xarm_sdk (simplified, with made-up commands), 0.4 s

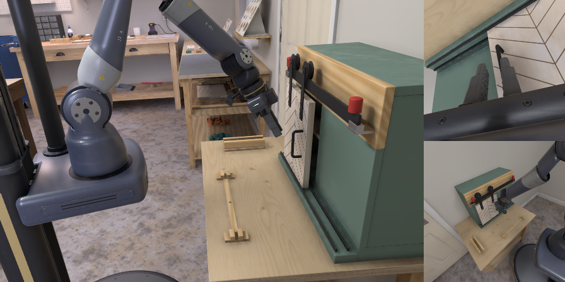R 544 -76 205, 42 -25 -87, 52 85 0, 20. Base. Camera 126 -831 561, 26 87 -41, 95 -31 -5
arm.set_servo_cartesian([544.1, -75.7, 204.6, 179.7, 29.6, 148.3])
arm.set_gripper_position(153)
base.move(0.0, 0.0, 0.0)

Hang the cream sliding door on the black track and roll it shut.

arm.set_servo_cartesian([512.7, -64.2, 221.5, 179.8, 29.4, 148.3])
base.move(-0.1, 0.0, 0.0)
